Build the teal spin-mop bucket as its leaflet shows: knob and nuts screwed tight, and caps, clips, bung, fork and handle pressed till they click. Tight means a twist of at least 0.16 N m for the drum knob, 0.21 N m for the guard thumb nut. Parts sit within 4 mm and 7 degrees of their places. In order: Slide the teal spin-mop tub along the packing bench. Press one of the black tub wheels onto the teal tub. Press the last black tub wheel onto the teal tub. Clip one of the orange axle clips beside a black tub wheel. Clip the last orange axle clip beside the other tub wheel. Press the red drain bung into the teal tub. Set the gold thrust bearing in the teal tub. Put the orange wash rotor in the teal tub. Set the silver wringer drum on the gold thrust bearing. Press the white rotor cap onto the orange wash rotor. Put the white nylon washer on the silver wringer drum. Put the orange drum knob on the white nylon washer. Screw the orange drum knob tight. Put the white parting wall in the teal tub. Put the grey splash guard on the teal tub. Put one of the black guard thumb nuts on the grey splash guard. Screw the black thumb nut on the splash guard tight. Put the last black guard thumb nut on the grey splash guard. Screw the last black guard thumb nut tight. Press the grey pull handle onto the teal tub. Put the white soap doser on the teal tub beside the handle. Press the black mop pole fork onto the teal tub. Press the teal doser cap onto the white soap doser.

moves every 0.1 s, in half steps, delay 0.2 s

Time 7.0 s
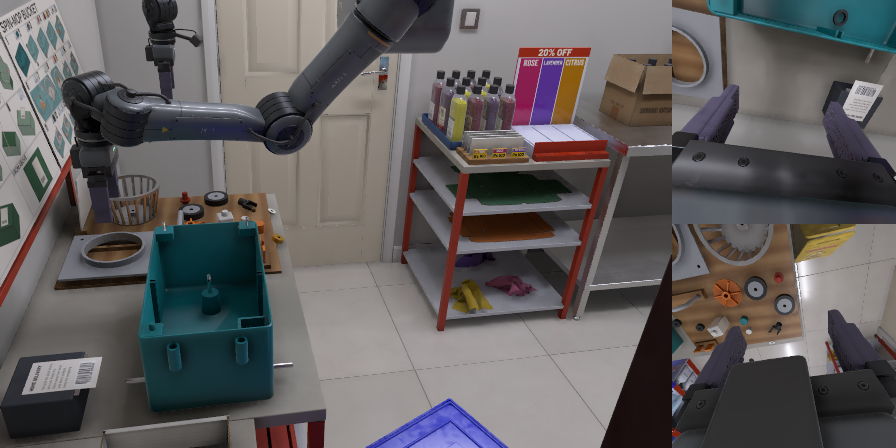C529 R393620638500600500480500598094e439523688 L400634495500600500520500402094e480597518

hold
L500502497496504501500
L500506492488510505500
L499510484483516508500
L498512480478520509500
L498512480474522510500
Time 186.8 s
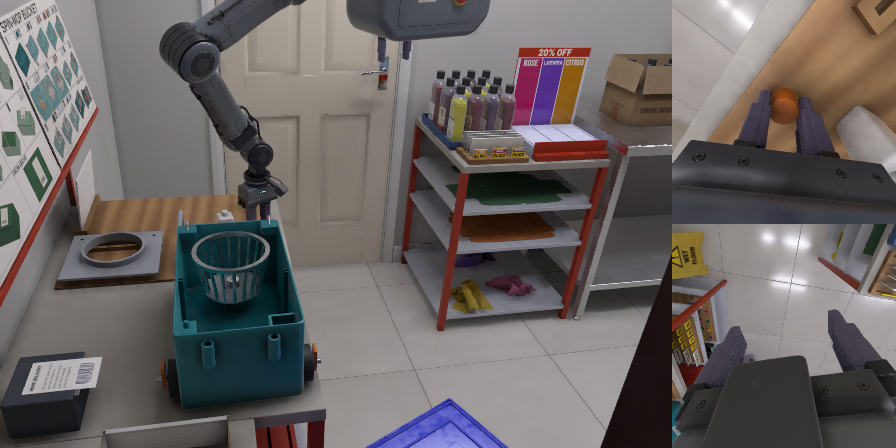C529 R555621764500600500585500552094e617523737 L457699597500600500425500434030e431572550

hold
L500480494
L499458487500502500500
L496448466500506500500
L497448446500510500500
L499448433500512500500
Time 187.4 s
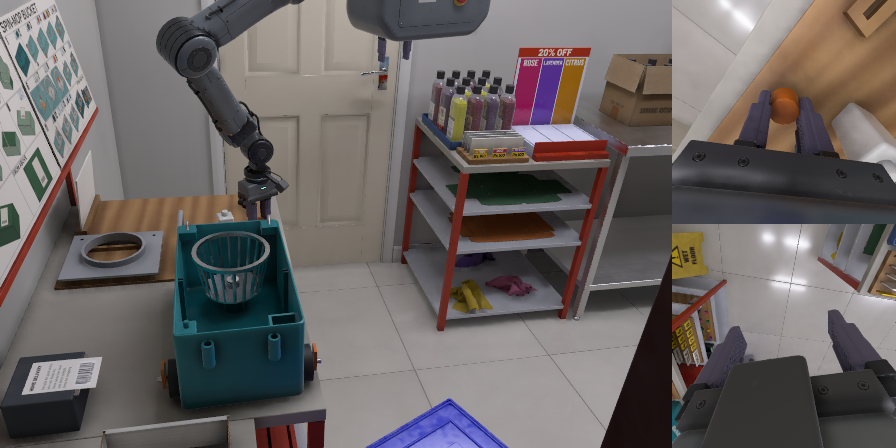C529 R556621764500600500585500552094e617523737 L457694596500600500425500434030e429568549

L498448429500512500500
L497446425500512500500
L497444422500512500500
L497442419500514500500
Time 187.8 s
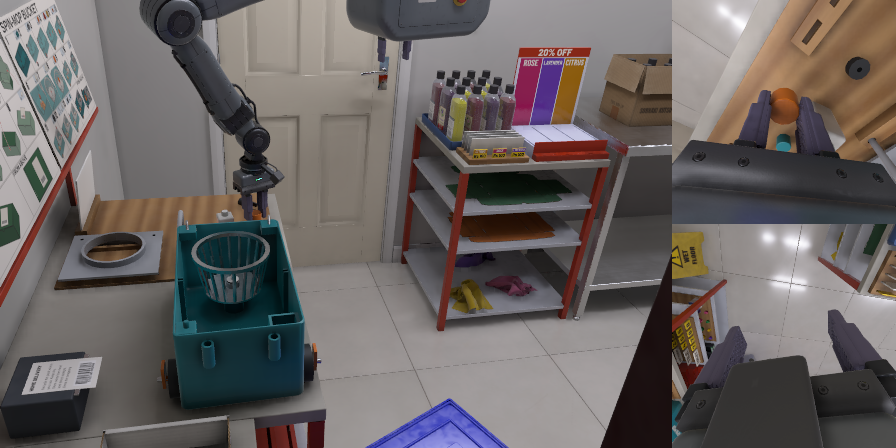C529 R556621764500600500585500552094e617523737 L457682582500600500419500441030e424551546

L500440419500514500500
L499440421500514500500
L497442419500514500500
L497442419500514500500
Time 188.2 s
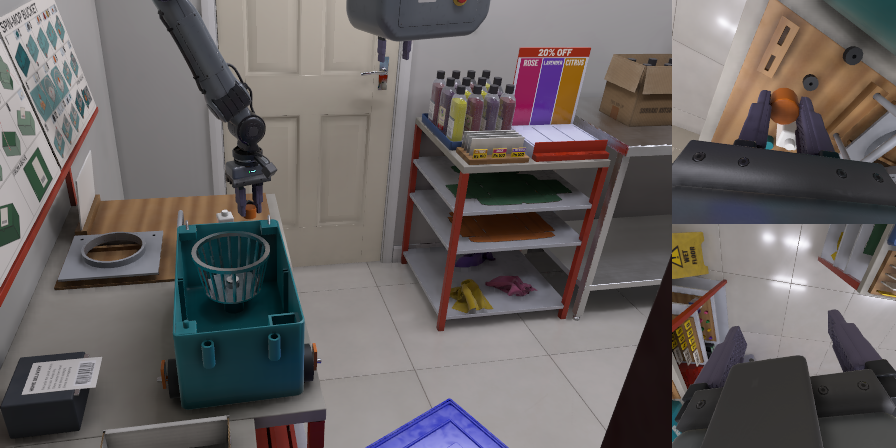C529 R556621764500600500585500552094e617523737 L456669564500600500414500450030e419533549

L499446423500512500500
L498466429500512500500
L498486432500512500500
L499498433500510500500
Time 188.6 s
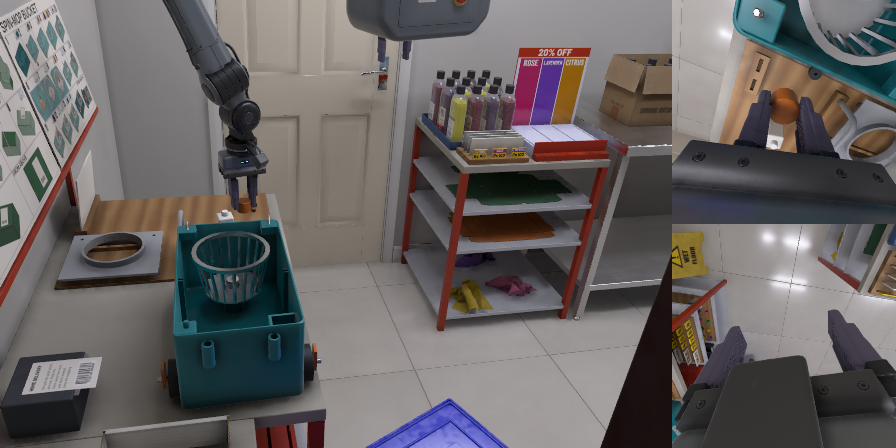C529 R556621764500600500585500552094e617523737 L455656546500600500409500459030e417521555

L498504432501512501500
L499508423500514500500
L499516415500514500500
L499532421500512500500
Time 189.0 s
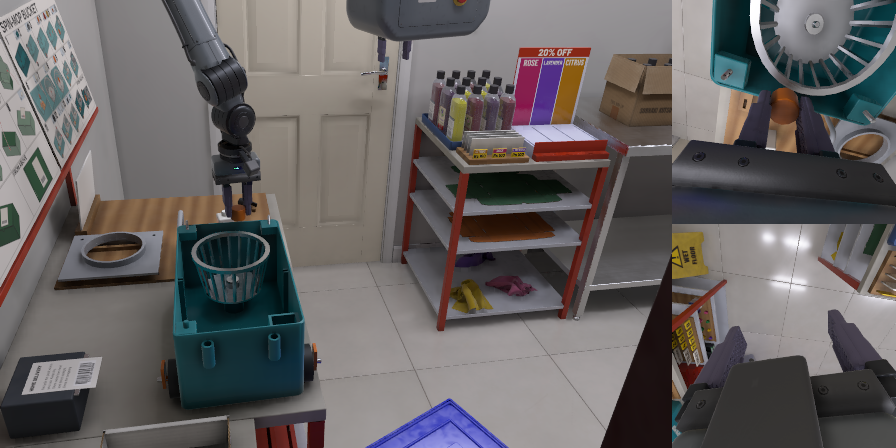C529 R556621764500600500585500552094e617523737 L454655531500600500405500468030e417524553

L501544435499510501500
L499548463499506501500
L499542484
L497524497
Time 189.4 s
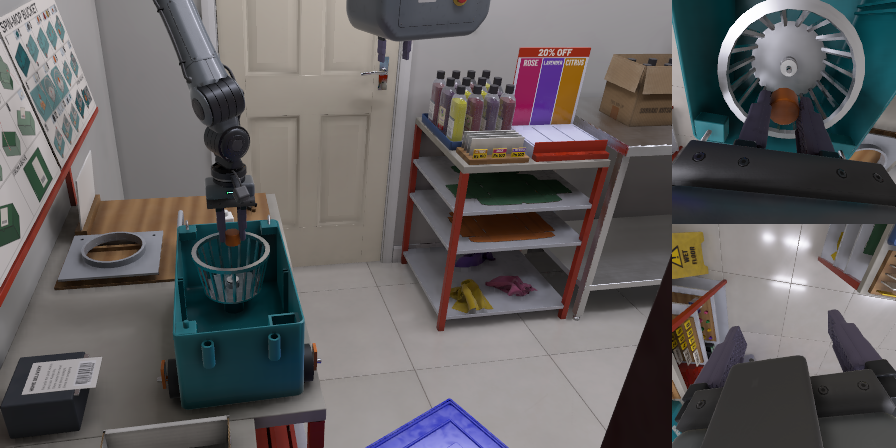C529 R556621764500600500585500552094e617523737 L454661514500600500403500477030e421533546

hold
L500500500
hold
hold
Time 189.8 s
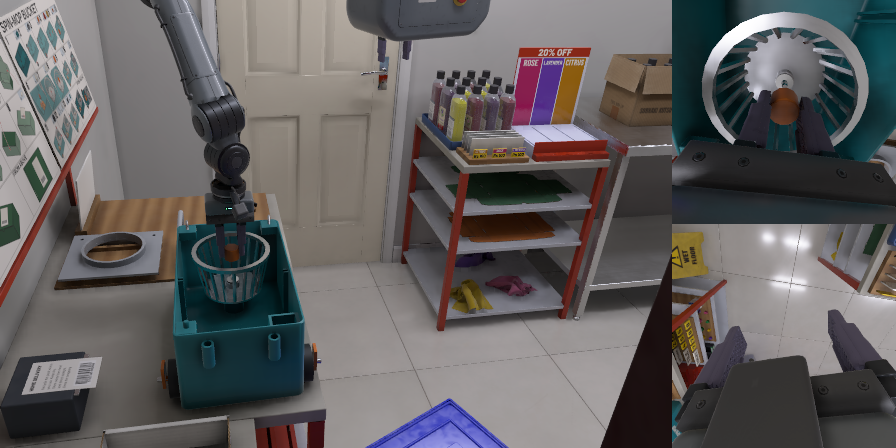C529 R556621764500600500585500552094e617523737 L454667512500600500403500478030e423537543

hold
L500520500500502500500
L497540500
L499540501
L500530500
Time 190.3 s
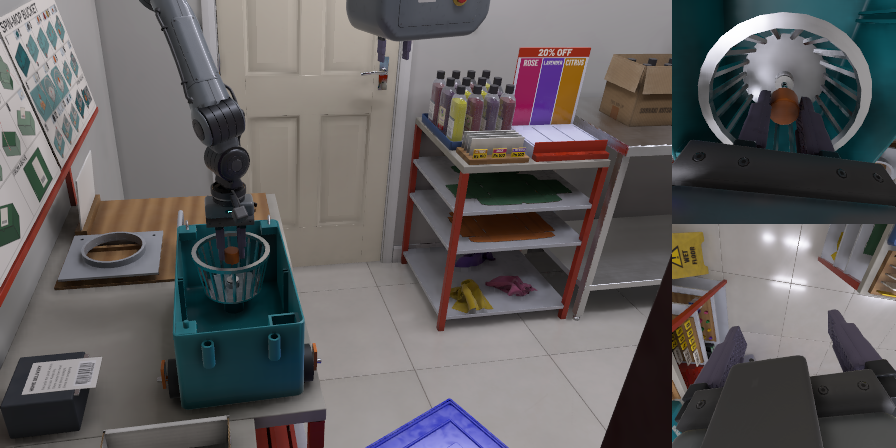C529 R555621764500600500585500552094e617523737 L454670512500600500402500478030e423538543

L499516499
L500504500
hold
hold
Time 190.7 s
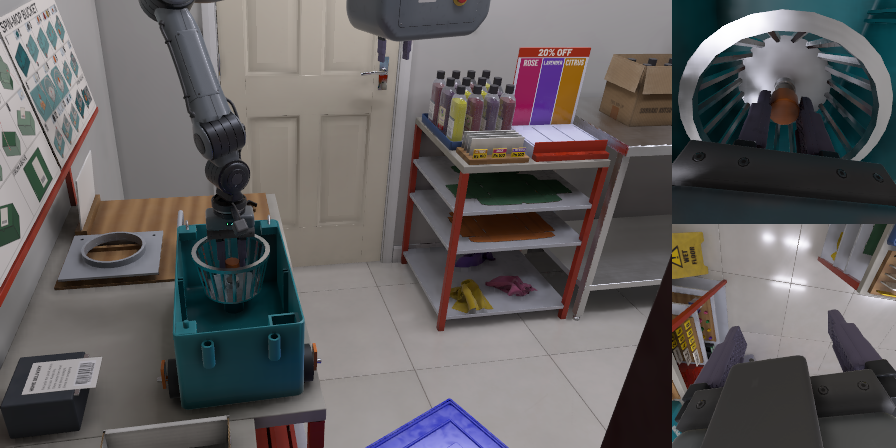C529 R556621764500600500585500552094e617523737 L454676512500600500402500479030e425543540

L500500500
L500504500
L500508500
L500508500
L500508500499500499500
L500508500
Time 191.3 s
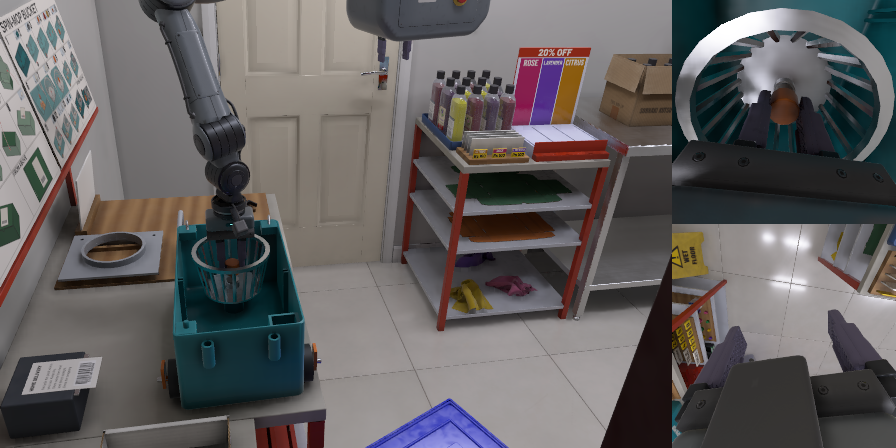C529 R556621764500600500585500552094e617523737 L454677512500600500402500479030e426543540

L500508500
L501508501
L501508501
L501506501
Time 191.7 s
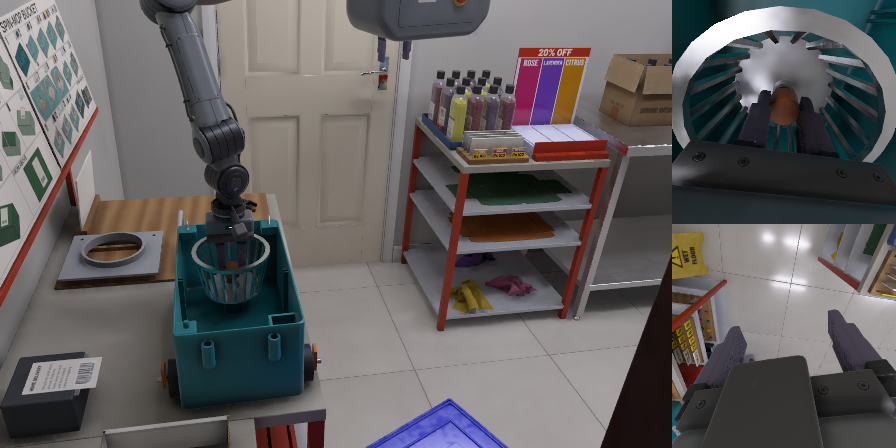C529 R556621764500600500585500552094e617523737 L454678512500600499402500479030e426544540

L500500500
hold
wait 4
L500500500501546499500
L500500500501592499500
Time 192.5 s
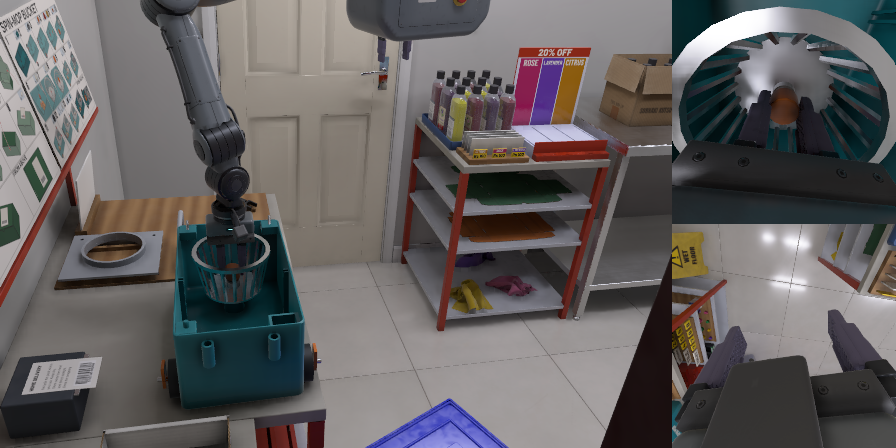C529 R556621764500600500585500552094e617523737 L454679512500600499402500479030e426545540

L500500500501606499500
L500500500501604499500
L500500500501606499500
L500500500501606499500
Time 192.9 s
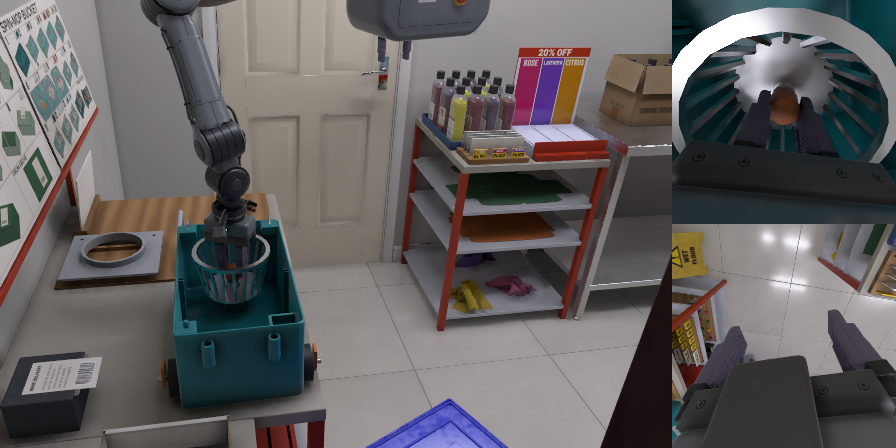C529 R556621764500600500585500552094e617523737 L454679512500600499406500533030e426545540

L500500500501606499500
L500500500500606500500
L500500500500606500500
L500500500500606500500
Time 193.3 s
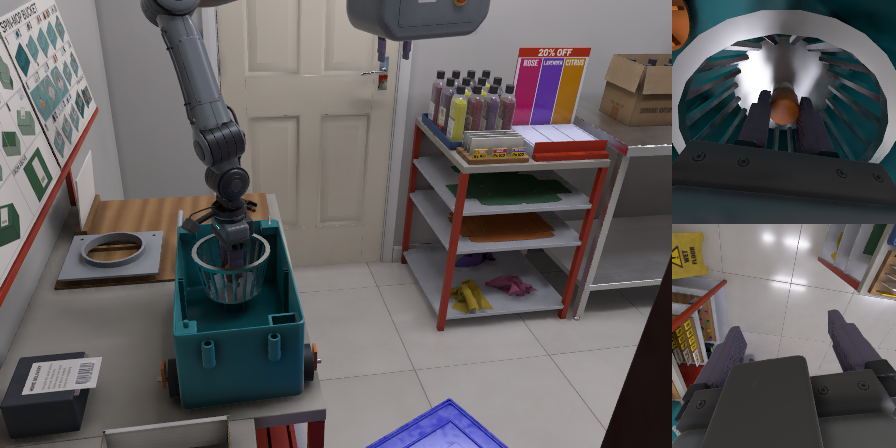C529 R556621764500600500585500552094e617523737 L454679512500600500459500591030e426545540

L500500500500606500500
L500500500500606500500
L500500500500606500500
L500500500500606500500
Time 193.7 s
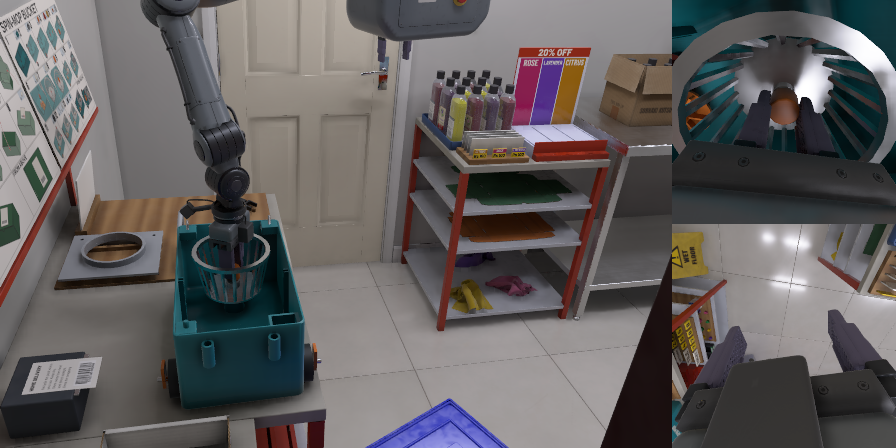C529 R556621764500600500585500552094e617523737 L454679512500600500538500592030e426545540

L500500500500606500500
L500500500500606500500
L500500500500606500500
L500500500500606500500
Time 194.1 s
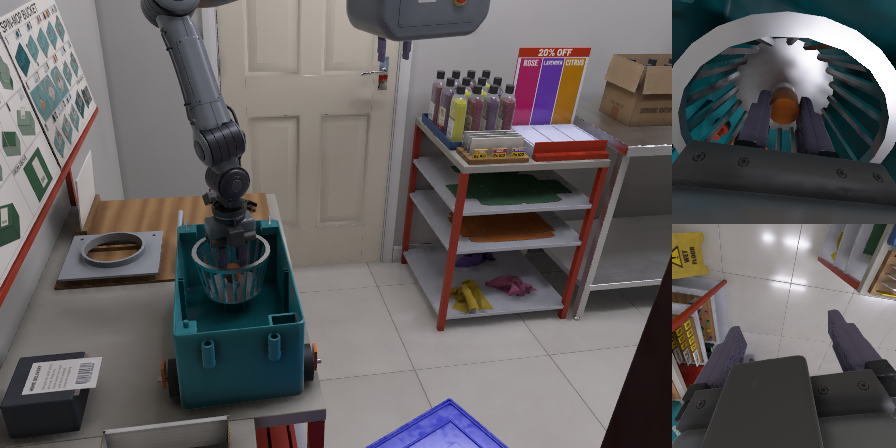C529 R556621764500600500585500552094e617523737 L454679512500600500594500535030e426545540

L500500500500606500500
L500500500499600499510
L500500500499562499509
L500500500500514500500
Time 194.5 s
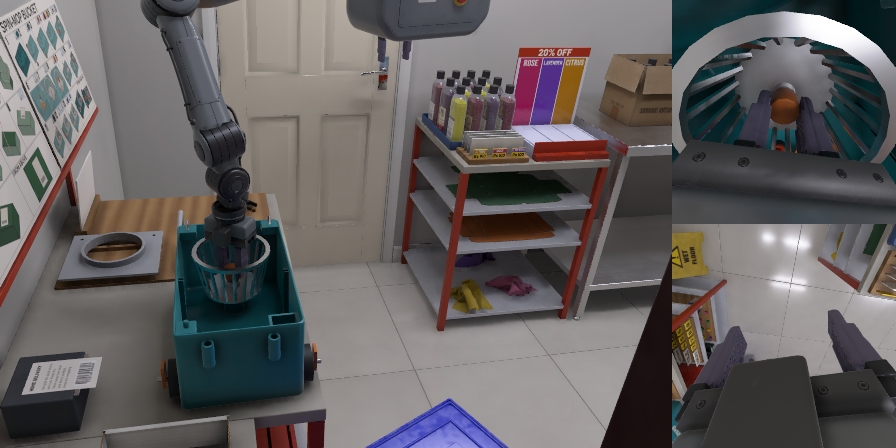C529 R556621764500600500585500552094e617523737 L454679512500600500590500456030e426546540

L500500500500458500500
L500500500500412500500
L500500500500394500500
L500500500500392500500
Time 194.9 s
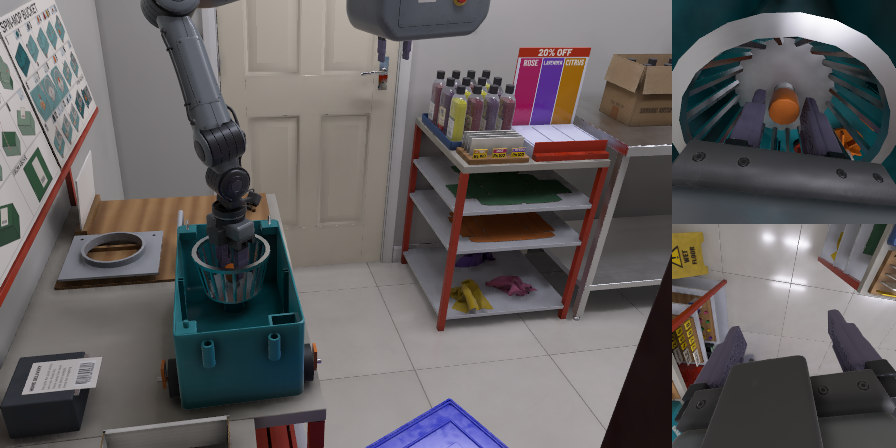C529 R556621764500600500585500552094e617523737 L454679512500600500583500445039e426546540

L500500500500392500500
L499500501500390500500
L500500500500390500500
L500500500500392500500
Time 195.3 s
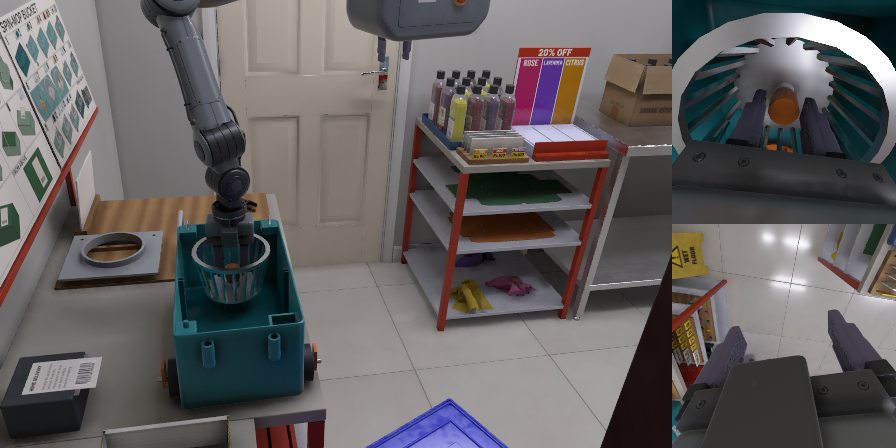C529 R556621764500600500585500552094e617523737 L454679512500600500597500524039e426545540

L500500500500392500500
L500500500500392500500
L500500500499392501500
L500500500499390501500
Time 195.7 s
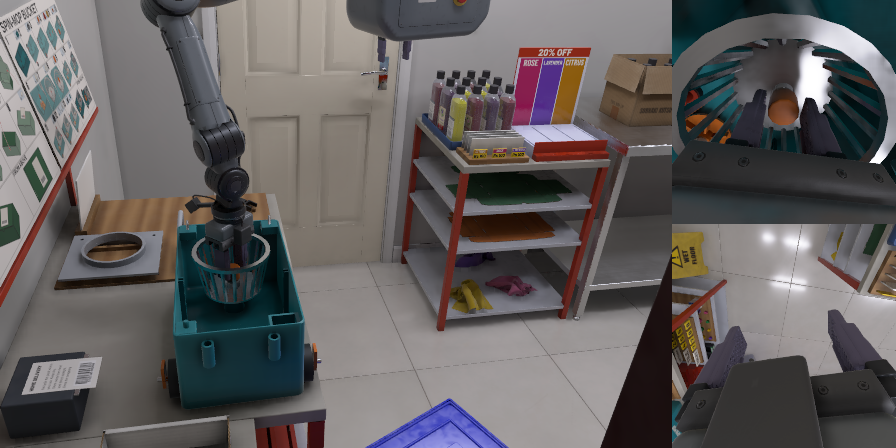C529 R556621764500600500585500552094e617523737 L454679512500600500547500588039e426545540

L500500500500390500500
L500500500500392500500
L500500500500392500500
L501500499500392500500
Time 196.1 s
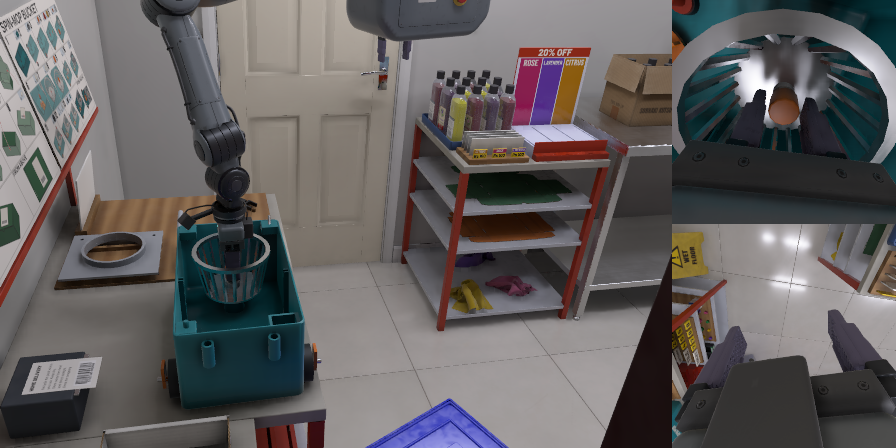C529 R556621764500600500585500552094e617523737 L454679512500600500466500594039e427545540

L500500500500392500500
L500500500500390500500
L500500500499390501500
L500500500499392501500
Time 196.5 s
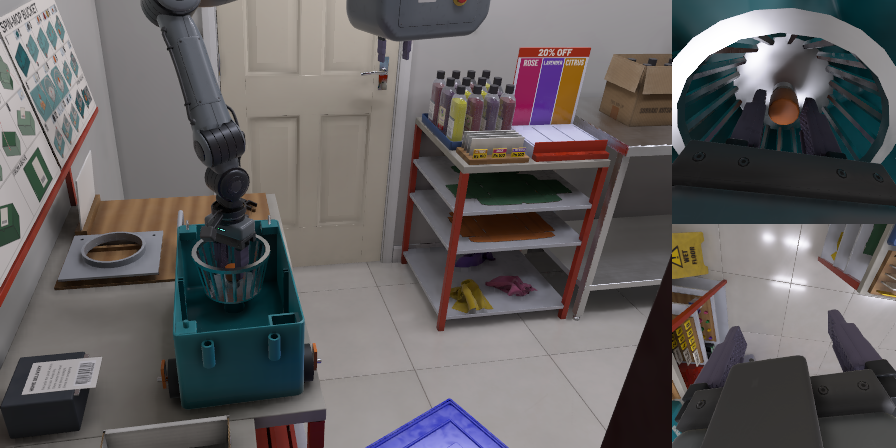C529 R556621764500600500585500552094e617523737 L454680512500600500407500538039e427545539

L500500500500392500500
L500500500500392500500
L500500500500390500500
L500500500500390500500
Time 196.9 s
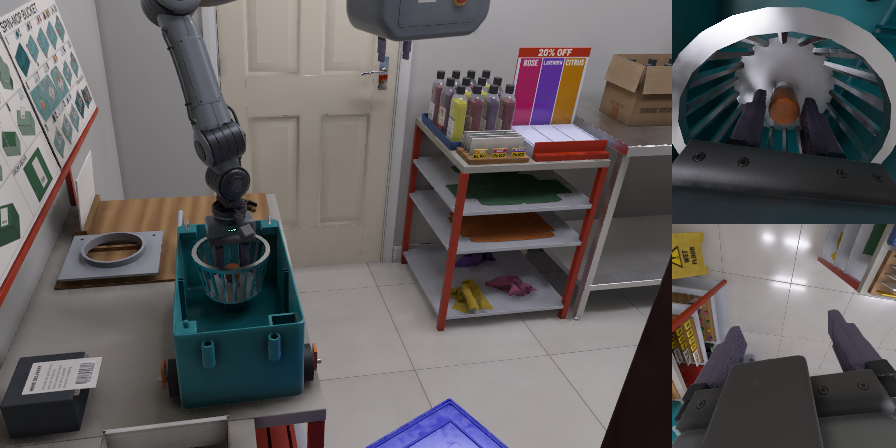C529 R556621764500600500585500552094e617523737 L454679512500600500410500457039e427545539

L500500500500392500500
L500500500500392500480
L500500500500392500500
L500500500500398500500
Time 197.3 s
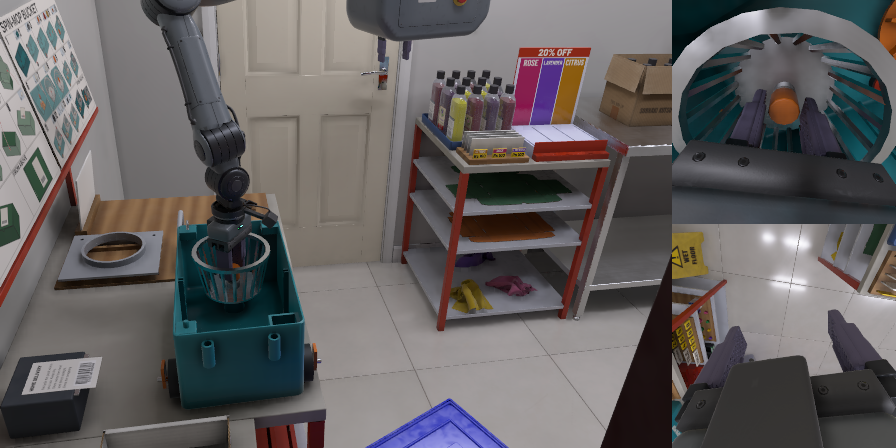C529 R556621764500600500585500552094e617523737 L454679512500600499472500404039e427544539

L500500500500438500500
L500500500500480500500
hold
hold
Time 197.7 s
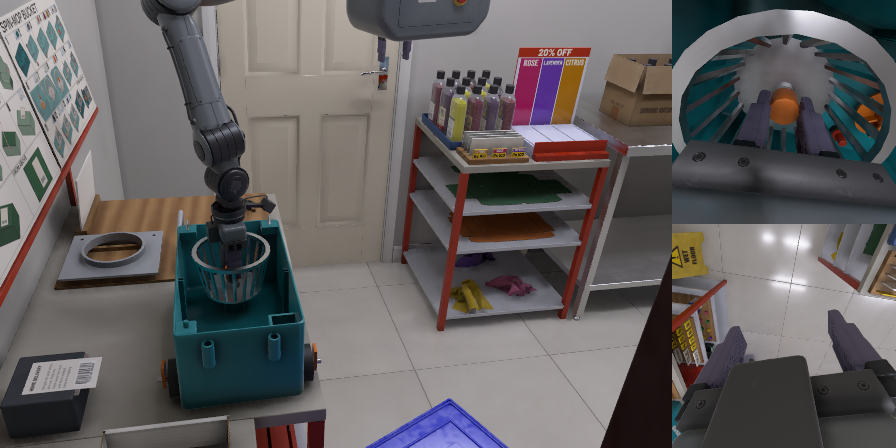C529 R556621764500600500585500552094e617523737 L454679512501600500539500408031e427544538

L500500500500546500500
L500500500500594500500
L500500500500608500500
L500500500500608500500
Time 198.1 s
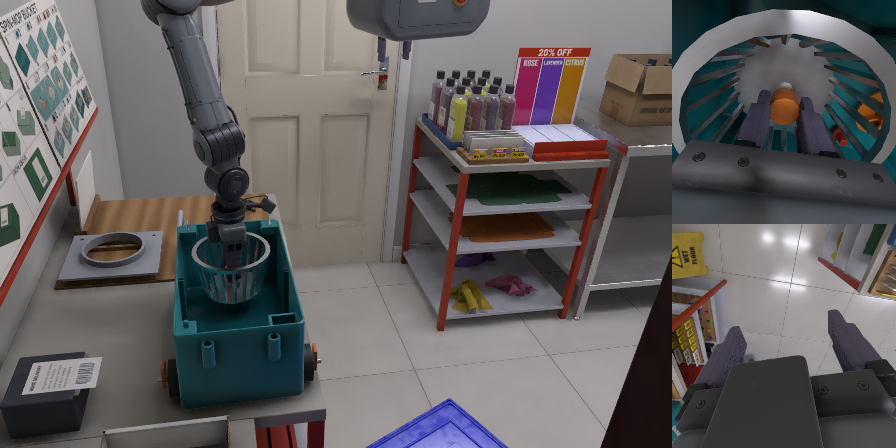C529 R556621764500600500585500552094e617523737 L454679512500600500527500404031e427544539

L500500500500608500500
L500500500500608500500
L500500500500608500500
L500500500500608500500
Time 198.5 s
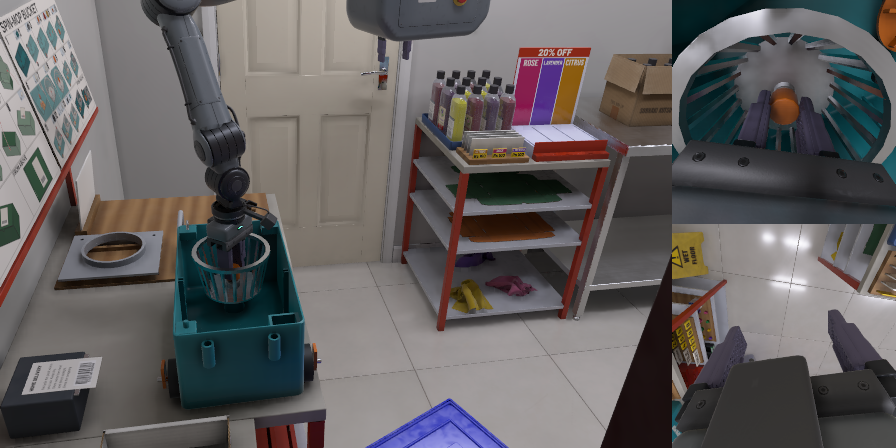C529 R556621764500600500585500552094e617523737 L454680512500600499447500415031e427544539

L500500500501610499500
L500500500501610499500
L500500500500608500500
L500500500499608499500
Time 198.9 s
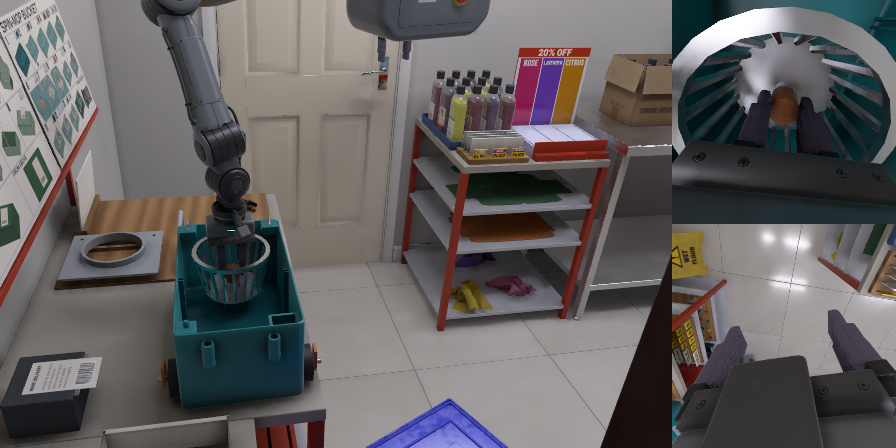C529 R556621764500600500585500552094e617523737 L454680512500600500401500483031e427545539

L500500500500608497500
L500500500500608497500
L500500500499610499500
L500500500499608499500
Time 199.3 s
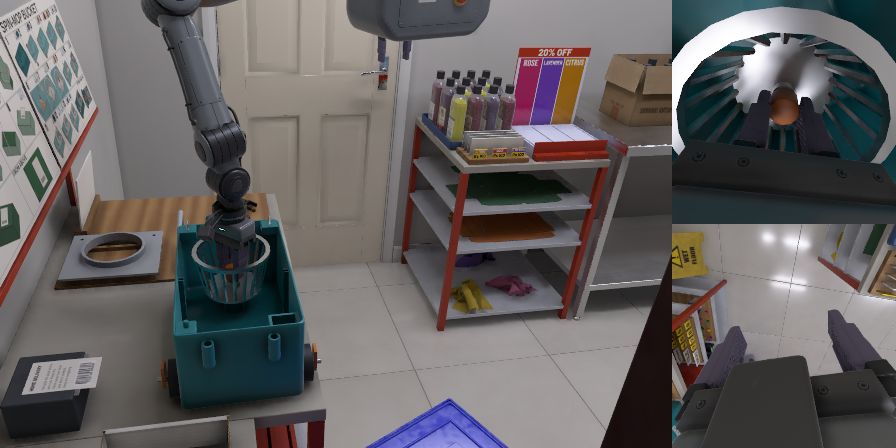C529 R556621764500600500585500552094e617523737 L454680512500600500421500561031e427545539

L500500500499608499500
L500500500499604499500
L500500500499578499500
L500500500499550499500
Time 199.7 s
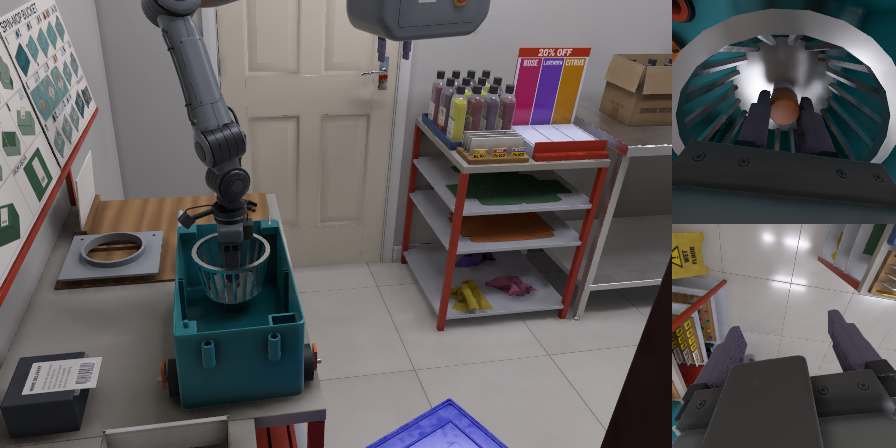C529 R556621764500600500585500552094e617523737 L454680512500600500493500600031e427545539

L500500500499538499500
L500500500500536500500
L500500500499536501500
L500500500499540501500
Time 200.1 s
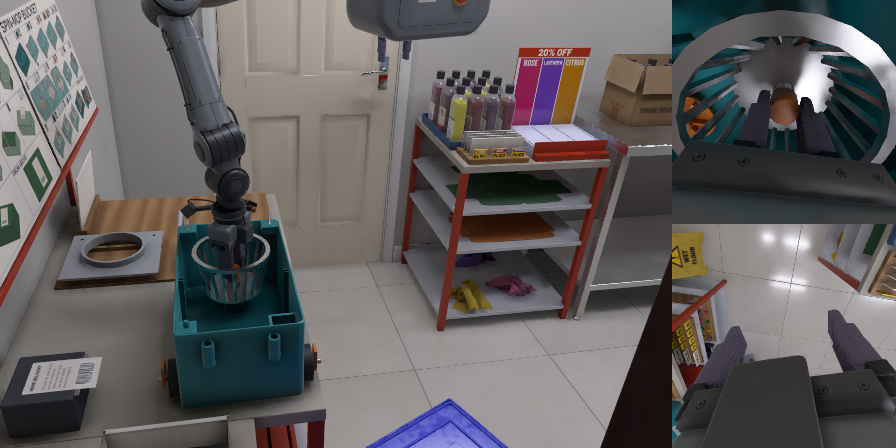C529 R556621764500600500585500552094e617523737 L454680512500600500538500592031e427545539

L499500501500566500500
L500500500500594500500
L500500500500606500500
L500500500500608500500
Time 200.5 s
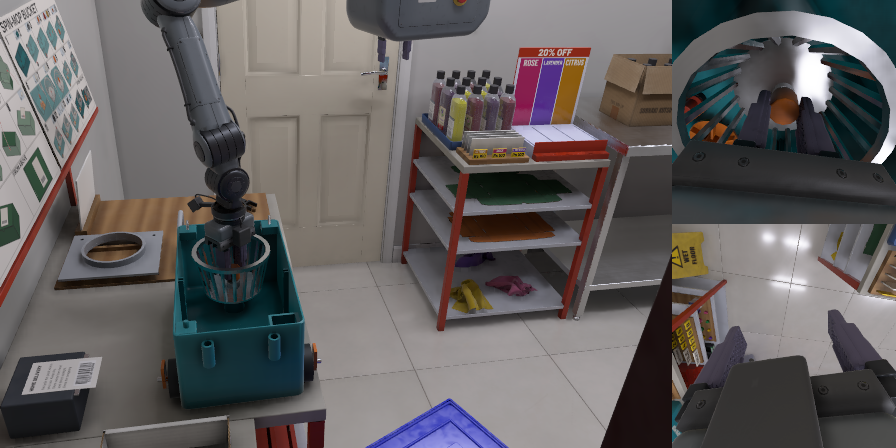C529 R556621764500600500585500552094e617523737 L454680512500600500570500571031e427545539

L499500501500608500500
L500500500500610500500
L500500500500610500500e497506505
L500500500500600500510
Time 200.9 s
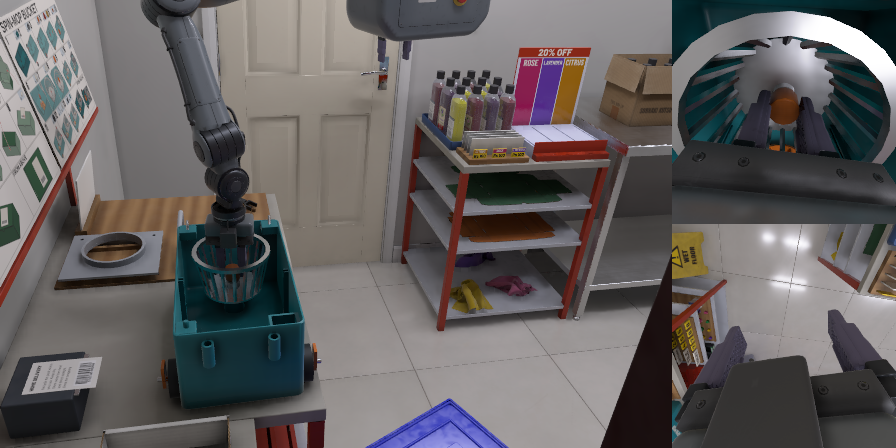C529 R556621764500600500585500552094e617523737 L454680512501600500600499497031e427545540

L500500500500562500508
L500500500500514500500
L500500500500458500500
L500500500500412500500
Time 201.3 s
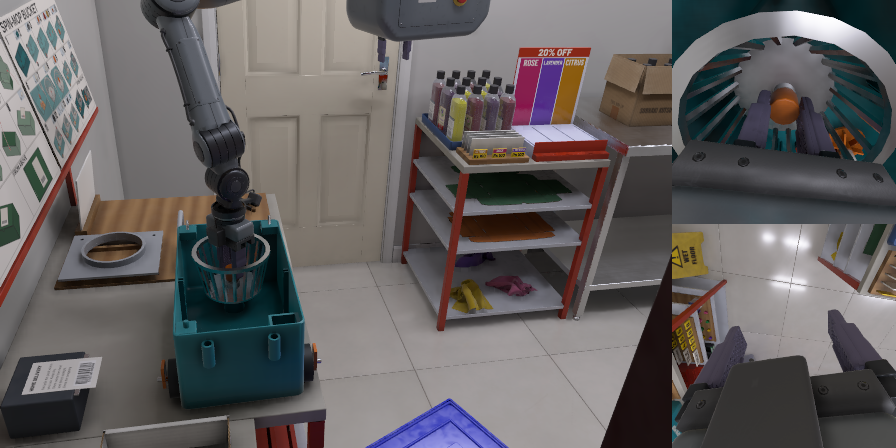C529 R556621764500600500585500552094e617523737 L454680512500600499576499435031e426546540

L500500500500394500500
L500500500499392501500
L500500500499392501500
L500500500500392500500
